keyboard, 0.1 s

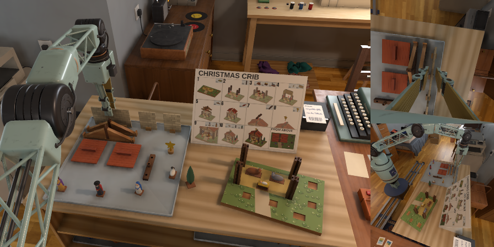R -332 785 971, 0 100 0, 16 0 99, 24. Base. Camera 888, -1 67 74, 100 2 0

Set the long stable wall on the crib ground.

> f6
